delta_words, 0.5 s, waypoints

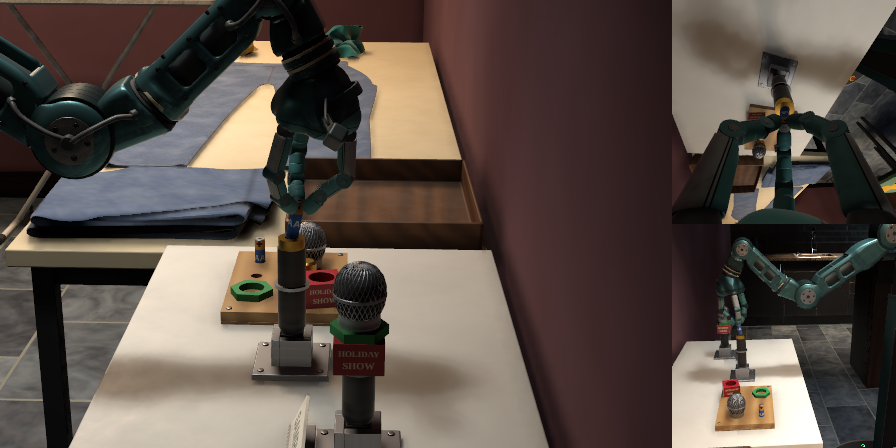R -38 394 1203, -17 97 15, -94 -20 26, 9, tips 0 -12 152, 11 6 151, -11 7 152. Base. Camera 605, 0 33 94, 100 -1 0

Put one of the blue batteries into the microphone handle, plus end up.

R left 7 down 6 away 7 tipnear 8 tipright 9 close 9t500511495i485492491m515492491
